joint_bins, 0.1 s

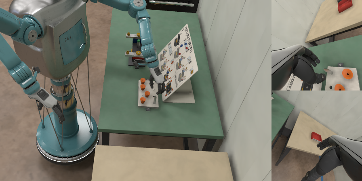R joints 10 143 -42 129 -30 5 157, 339 -455 1153, 0 0 -100, 100 0 0, 96, tips 15 -12 123, 21 106 124, 4 106 125. L joints 84 22 -105 73 -121 42 -133, 597 81 971, -1 0 -100, -93 37 1, 36, tips 15 -21 124, 21 -72 125, 4 -72 125. Torso joints 414. Base. Camera 973 -1061 2198, -27 63 -72, 88 47 8

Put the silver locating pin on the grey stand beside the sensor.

128 128 128 128 128 128 128 255 128 128 128 128 128 128 128 128 128 125 124 128 122 128 125 126 95 128 128 128 128 128 128 128 128 128 128 128 128 128
